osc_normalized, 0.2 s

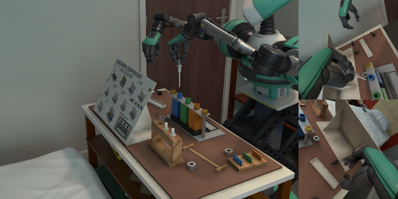R 420 -390 1056, 0 0 -100, 86 50 0, 37, tips 15 21 124, 24 73 125, 6 73 125, -10 40 67, -21 39 60. L 440 -102 1131, 0 1 -100, -26 97 1, 3, tips 15 -39 124, 24 -56 126, 6 -57 125, -10 -43 56, -22 -42 51. Base. Camera 1270 1227 1627, -42 -82 -40, -89 46 -1

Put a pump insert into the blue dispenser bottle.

[0.000, 0.000, 0.000, 0.000, 0.000, 0.000, 0.24, 0.000, 0.000, 0.000, 0.000, 0.000, 0.000, 0.000, 0.000, 0.000, 0.000, 0.000, 0.000, 0.000, 0.000, 0.000, -0.054, -0.045, -0.124, -0.001, 0.002, 0.008, 1.00, 0.000, 0.000, 0.000, 0.000, 0.000, 0.000, 0.000, 0.000, 0.000, 0.000, 0.000, 0.000, 0.000, 0.000, 0.000, 0.000, 0.000, 0.000]
